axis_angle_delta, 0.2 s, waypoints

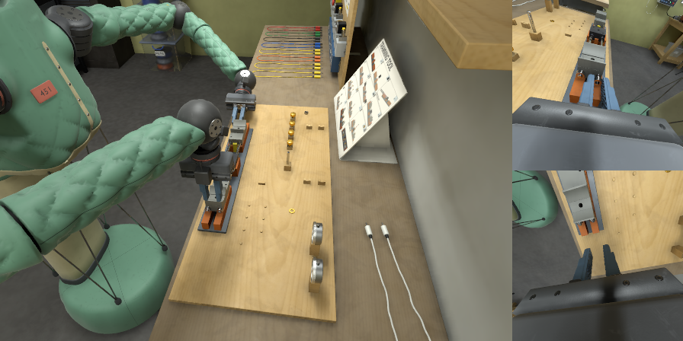R 667 -235 163, 0 0 -100, 100 1 0, 21. L 628 229 63, 1 -95 -31, -100 -1 0, 14. Base. Camera 866 -743 720, -13 73 -67, 99 15 -3

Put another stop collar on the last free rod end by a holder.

right position: 0.0 0.0 0.0
left position: -0.1 -0.5 0.0; rotation: 0.79 -0.55 0.27 0.1; gripper: 0.7
base: 0.0 0.0 0.0
